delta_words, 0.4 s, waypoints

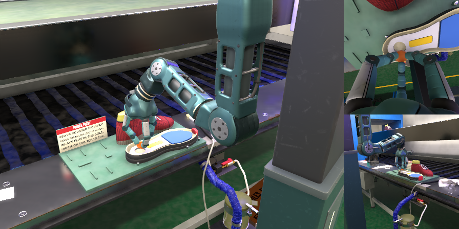R -94 526 861, -1 100 0, 99 1 -17, 19, tips 0 -17 152, 15 9 152, -16 9 152. Base. Camera 1400, 0 45 89, 100 0 0

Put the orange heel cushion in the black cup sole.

R left 4 down 8 away 5 tipaway 0 close 15t500503499i496498498m504498498 B500500500
